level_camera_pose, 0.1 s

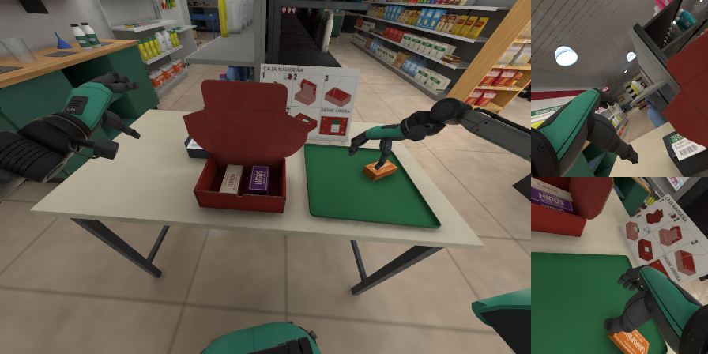R 334 361 446, -1 100 0, -64 -1 77, 73, tips 15 3 124, 21 91 125, 4 91 125, -12 91 122, -28 93 108. L -317 205 420, 6 58 81, -4 81 -58, 96, tips 15 12 123, 21 -106 124, 4 -106 125, -12 -107 122, -28 -104 102. Base. Camera 1266, 2 71 70, 100 -3 0
R584590362499600500436499577073t500500500i500500500m500500500r500500500l500500500 L421551355506558581496581442096t500500500i500500500m500500500r500500500l500500500 B500500500

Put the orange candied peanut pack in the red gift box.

R595592367499600501445499584073r500499500
